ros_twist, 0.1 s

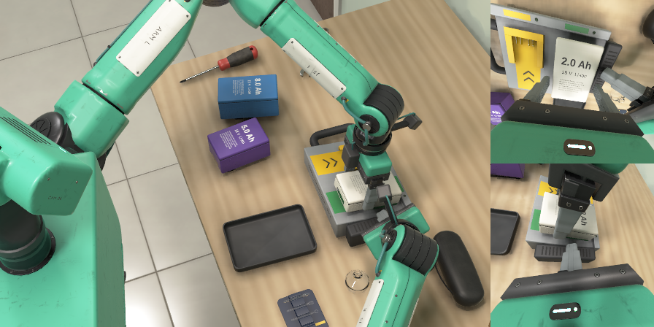R 625 206 63, 2 77 -64, 92 24 32, 0. L 590 273 90, -13 -2 -99, 14 -99 0, 89. Camera 339 -584 1291, 2 62 -78, 99 -14 -8

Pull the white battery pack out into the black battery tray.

right_twist: {linear: {x: 0.019, y: 0.000, z: -0.089}, angular: {x: 0.00, y: 0.00, z: 0.00}}
right_gripper: {position: 0.000}
left_twist: {linear: {x: -0.006, y: -0.003, z: -0.036}, angular: {x: 0.00, y: 0.00, z: 0.00}}
left_gripper: {position: 0.089}
